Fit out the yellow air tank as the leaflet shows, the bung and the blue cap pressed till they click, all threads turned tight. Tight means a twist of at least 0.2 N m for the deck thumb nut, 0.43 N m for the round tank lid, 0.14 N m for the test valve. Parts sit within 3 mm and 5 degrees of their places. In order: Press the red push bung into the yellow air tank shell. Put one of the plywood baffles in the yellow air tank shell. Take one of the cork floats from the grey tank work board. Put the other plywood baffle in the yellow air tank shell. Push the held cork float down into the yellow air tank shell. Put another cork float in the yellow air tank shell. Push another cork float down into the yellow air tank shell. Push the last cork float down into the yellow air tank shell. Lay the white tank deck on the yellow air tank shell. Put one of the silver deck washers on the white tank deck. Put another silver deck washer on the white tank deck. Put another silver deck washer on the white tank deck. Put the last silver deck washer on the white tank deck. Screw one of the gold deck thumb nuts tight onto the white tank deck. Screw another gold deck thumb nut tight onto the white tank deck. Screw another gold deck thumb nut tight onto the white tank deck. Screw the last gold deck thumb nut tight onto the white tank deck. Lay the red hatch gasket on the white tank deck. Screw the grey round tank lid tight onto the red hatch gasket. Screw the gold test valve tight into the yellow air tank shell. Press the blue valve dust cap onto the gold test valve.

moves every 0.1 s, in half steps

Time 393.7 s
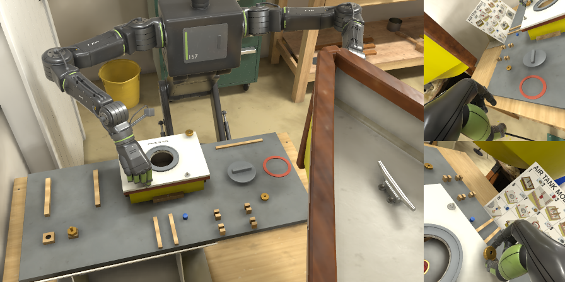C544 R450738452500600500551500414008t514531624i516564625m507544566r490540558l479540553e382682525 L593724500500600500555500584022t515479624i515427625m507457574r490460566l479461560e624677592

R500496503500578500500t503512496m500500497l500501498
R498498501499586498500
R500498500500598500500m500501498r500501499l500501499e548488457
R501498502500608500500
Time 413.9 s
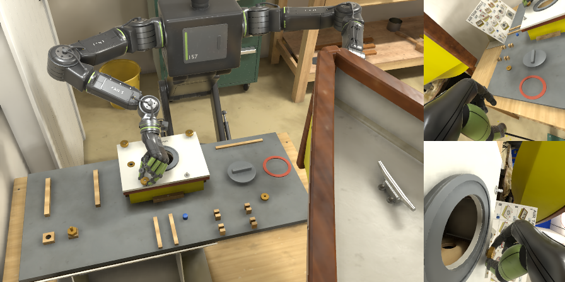C544 R452739454450562439578500437007t515532623i515565625m506544569r491540561l479540555e389678518 L592724500500600500555500584022t515479624i515427625m507457574r490460566l479461560e624676592

R505498497500530500500m500500497r500500497l500500498
R505498497500532500500
R502496496498532501500m500500497r499501498l500501498e549494469
R502496496498530501500
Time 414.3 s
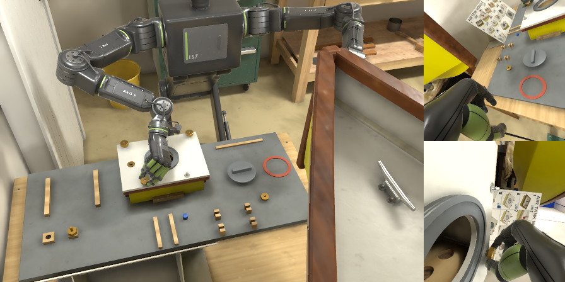C544 R452739454438562452561500421007t514532624i516564624m506544566r490540558l479540553e398677512 L593724500500600500555500584022t515479624i515427625m507457574r490460566l479461560e624676592

R502496496500526500500
R502496499500516500500m500501498r500501499l500501499
hold
hold
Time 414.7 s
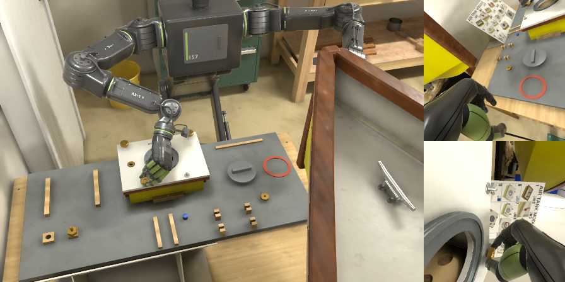C544 R452739454432562460552501414008t514531624i516564624m506545563r490541557l478541551e403677509 L593724500500600500555500584022t515479624i515427625m507457574r490460566l479461560e624676592

R500496500499510498500t508544474i509456473r500502499
R500498497499520498500
R500498497500526500500
R500498497501528502500
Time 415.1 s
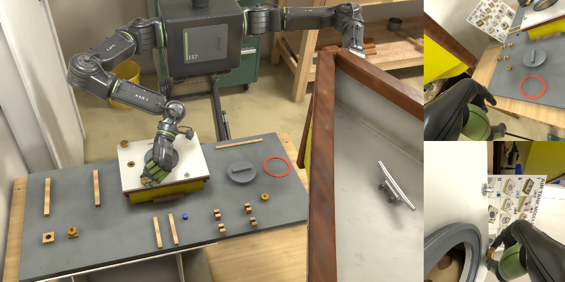C544 R452739454429562468541500409008t514532624i516564624m506545563r490543556l478542551e408678507 L593724501500600500555500584022t515479624i515427625m507457574r490460566l479461560e624676592

R500498497500528500500
R500498497500528500500e540502484
R498498497500526500500
R498496497500522500500
